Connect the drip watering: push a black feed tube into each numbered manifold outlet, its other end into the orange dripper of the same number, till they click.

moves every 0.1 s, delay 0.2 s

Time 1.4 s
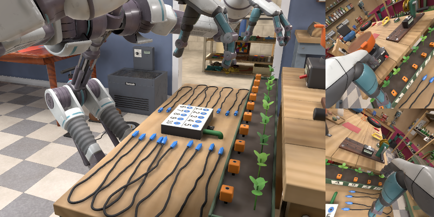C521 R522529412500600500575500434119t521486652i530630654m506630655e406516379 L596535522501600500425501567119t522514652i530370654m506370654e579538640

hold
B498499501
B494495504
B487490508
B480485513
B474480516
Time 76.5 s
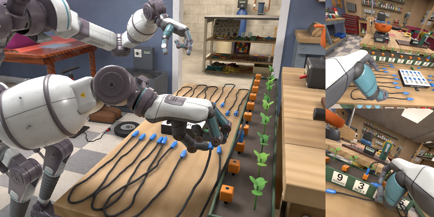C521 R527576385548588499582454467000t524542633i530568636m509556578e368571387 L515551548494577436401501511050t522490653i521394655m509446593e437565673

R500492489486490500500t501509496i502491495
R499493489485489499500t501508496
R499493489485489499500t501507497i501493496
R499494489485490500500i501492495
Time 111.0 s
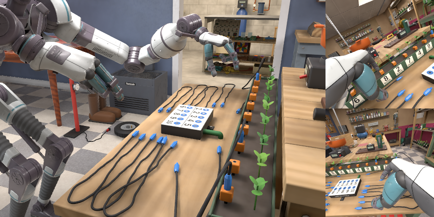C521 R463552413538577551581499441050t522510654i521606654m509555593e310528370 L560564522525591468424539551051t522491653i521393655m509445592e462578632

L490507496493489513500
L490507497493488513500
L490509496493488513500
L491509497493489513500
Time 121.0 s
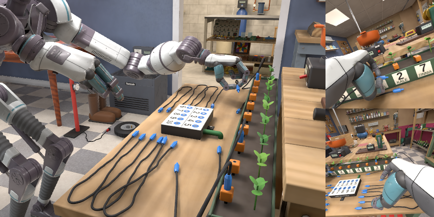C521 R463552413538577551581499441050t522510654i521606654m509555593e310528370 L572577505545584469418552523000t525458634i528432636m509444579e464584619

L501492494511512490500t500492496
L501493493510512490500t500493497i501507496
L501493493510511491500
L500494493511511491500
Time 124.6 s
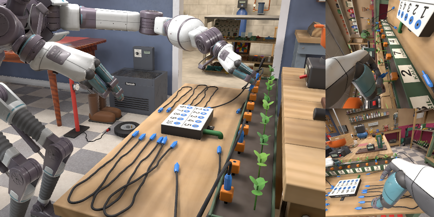C521 R463552413538577551581499441050t522510654i521606654m509555593e310528370 L580565482581553475519516597000t527458634i527432636m509443578e484528618

L501501499505503489500
L501501499505503489500
L500502499505504488500
L500502499505504489500
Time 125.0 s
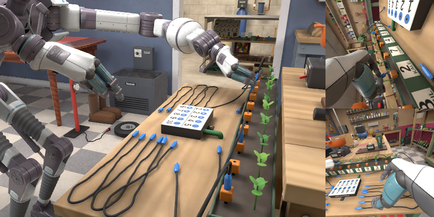C521 R463552413538577551581499441050t522510654i521606654m509555593e310528370 L580565482588541475525505597000t527458634i527432636m509443578e484531618

L500501499505503489500
L500501499505503489500
L500502499504503490500t499492496i501507496
L501500500502502493500i501506497
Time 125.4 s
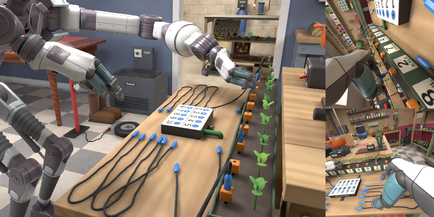C521 R463552413538577551581499441050t522510654i521606654m509555593e310528370 L580566481592528473530493595000t527458634i527432636m509443578e483533619

hold
hold
hold
hold
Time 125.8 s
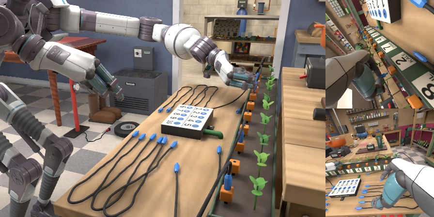C521 R463552413538577551581499441050t522510654i521606654m509555593e310528370 L581565481593521471532488594000t526458634i527432636m509443578e483536619

hold
L500503500498500502500
L500505499497499504500
L500505499497499503500
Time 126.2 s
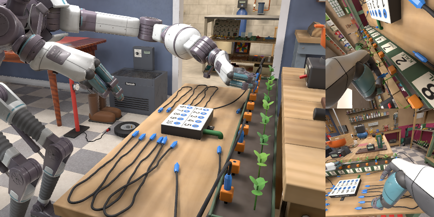C521 R463552413538577551581499441050t522510654i521606654m509555593e310528370 L580566481593521471532489594000t526458634i527432636m509443578e483536619

L499504500
hold
L500502500
L499502500
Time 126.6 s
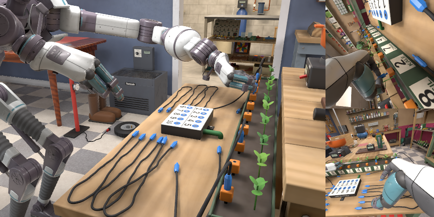C521 R463552413538577551581499441050t522510654i521606654m509555593e310528370 L580568481593524471531493595000t526458634i527432636m509443578e482539619

hold
L498501501i502508495m500501501
L498502501t501490495i502510494
L498502501t501489495i502511494
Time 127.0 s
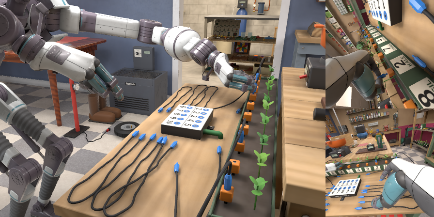C521 R463552413538577551581499441050t522510654i521606654m509555593e310528370 L580568481593523471531493595000t525458634i527432636m509444578e482539619

L498502501t501487494i502512493
Lt502486493i503513492
Li503514491
Lt502486493
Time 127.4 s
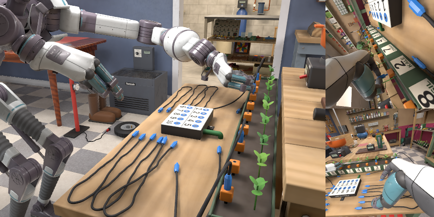C521 R463552413538577551581499441050t522510654i521606654m509555593e310528370 L579568481593523471531493595000t525457634i527432636m509444579e482540620

hold
hold
hold
L501502501
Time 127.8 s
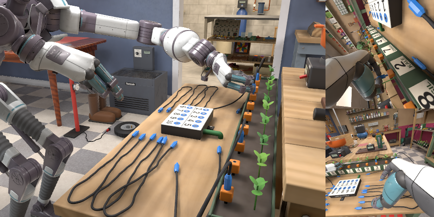C521 R463552413538577551581499441050t522510654i521606654m509555593e310528370 L579568481593523471531493595000t524457633i529432636m509444579e482541620

L501503502
L502503503
L502503504
L503503504
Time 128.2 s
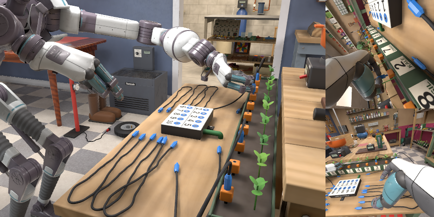C521 R462552413538577551581499441050t522510654i521606654m509555593e310528370 L579568481593523471531493595000t524457633i529431636m509444579e481541620

L503504505
hold
hold
hold
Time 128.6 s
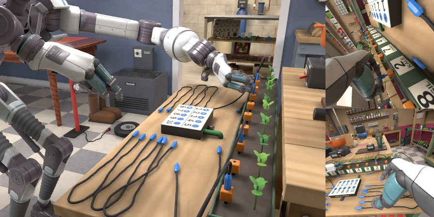C521 R462552413538577551581499441050t522510654i521606654m509555593e309528370 L579568481593523471532494595000t524457633i529431636m509444579e481540620

hold
L503504504501500501500t504482490i503520486
L504505505500500502500t504480489i503522485
L504505505t505480489
L503505504499499501500
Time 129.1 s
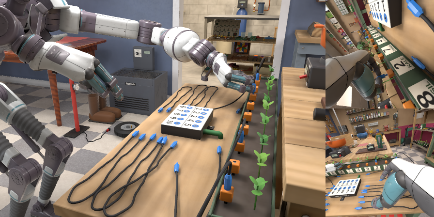C521 R462552413538577551581499441050t522510654i521606654m509555593e310528370 L579568482593524470532494595000t524456633i528431636m509444579e482540620

L504508504498499503500
L504510504497500504500
L503509504498500503500
hold
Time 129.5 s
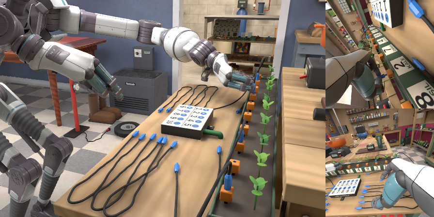C521 R462552413538577551581499441050t522510654i521606654m509555593e310528370 L579569482592526470531498595000t524456633i527431636m509444579e481540620

hold
hold
L503509504499499502500t506474484i506527479
L503511504496499504500t506472483i507528478
L503514504495500505500
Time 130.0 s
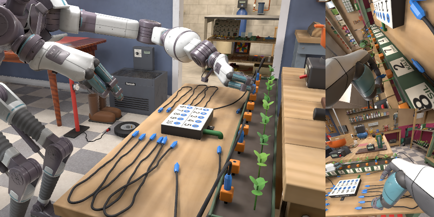C521 R462552413538577551581499441050t522510654i521606654m509555593e310528370 L579569482591527469532501595000t524456633i527431636m509444579e481540621

L503516504496500505500
L502517504496499506500t506473482
L502518504496499506500
L502518503
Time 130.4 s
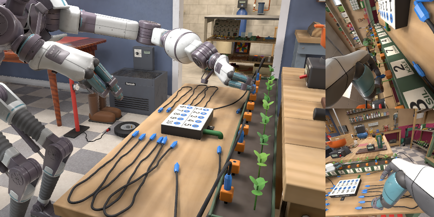C521 R462552413539577551581499441050t522510654i521606654m509555593e310528370 L580570482589530467531510594000t523455633i527431637m509444579e481541621

hold
hold
L502517502499500501500
L502517501498500502500
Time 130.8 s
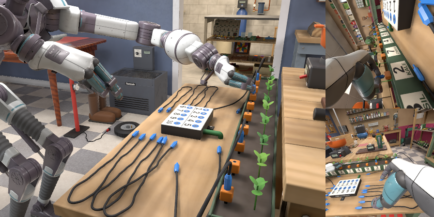C521 R462552413539577551581499441050t522510654i521606654m509555593e310528370 L580571483588533466530516594000t520455633i527430637m509444579e481542621

L502517500498500502500
L502515500498500502500
hold
L502514501
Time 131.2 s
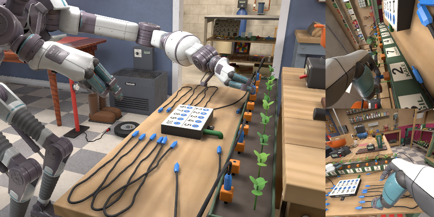C521 R462552413538577551581499441050t522510654i521606654m509555593e310528370 L580572482588533465530519593000t519454632i527430637m509444579e480544621

hold
hold
L501507500t505486493i504516490
L500501500t500499500i500501500
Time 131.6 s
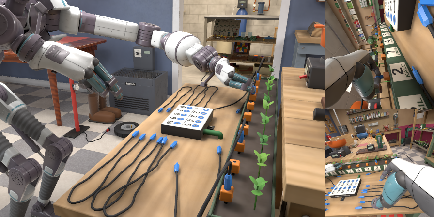C521 R462551413539577551581499441050t522510654i521606654m509555593e310528370 L580572482587533464530521593000t519454632i527430637m509444579e480544621

L500500501t500501500i500499500
L500499501
L499497502t500501500i500499500
L496496503t500502500i500499500
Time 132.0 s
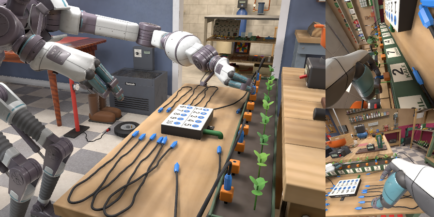C521 R463552413538577551581499441050t522510654i521606654m509555593e310528370 L579572482587534465530521593000t519455633i527429638m509444579e480543622

L492495504t500505500i499495499m500500501
L488494505t503508500i499491498m500501506
L485490505t504510501i499490498m500500507
L483488506t503509501i499492499m500500507
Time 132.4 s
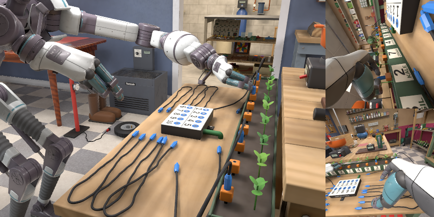C521 R463552413538577551581499441050t522510654i521606654m509555593e310528370 L577570484587534465530521593004t519459633i526425637m509445580e479545624

L482487507t502504500m500500507
L484487506i500499500m500501506
L490493504t501499500
L497498502m500500502
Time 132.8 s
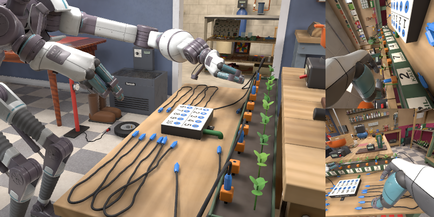C521 R463552413538577551581499441050t522510654i521606654m509555593e310528370 L570565487587534465530521593017t523468633i525416636m509445590e477547629

hold
hold
hold
Le498513497
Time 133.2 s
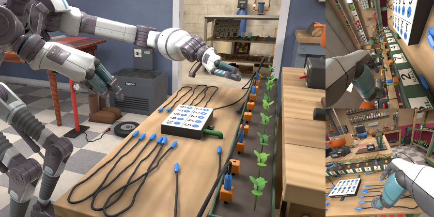C521 R463552413538577551581499441050t522510654i521606654m509555593e310528370 L568564487587534465530521593016t524467633i525416636m509446592e476548631

L500500499e496521496
Le494524495
Le493524495
Le493526493
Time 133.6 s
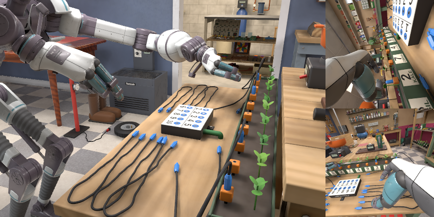C521 R463552413538577551581499441050t522510654i521606654m509555593e310528370 L568564487587534464530521593016t524467633i525416636m509446593e475552631

Le492529491
Le491531489
L500500499e490532487
Le489532485
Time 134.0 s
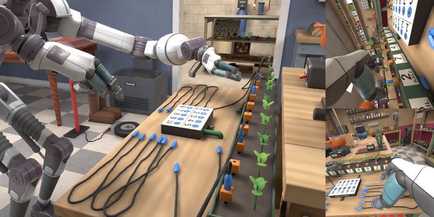C521 R463552413538577551581499441050t522510654i521606654m509555593e310528370 L568564487587534464530521593016t524467633i525416636m509446593e472562628

L500500500e492523489
Le496511495
hold
hold
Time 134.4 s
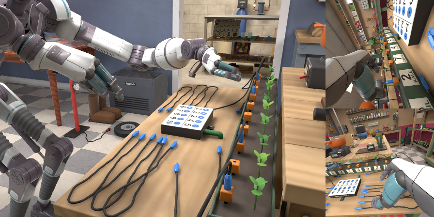C521 R463552413538577551581499441050t522510654i521606654m509555593e310528370 L568564487587534464530521593016t524467633i525416636m509446593e468574622

hold
L497499510t501503500i500497500
L495499519499499501500t500507500i499494500
L496502519497497505500t500510502i499491501
L497506512495495510500t496510508i497490507
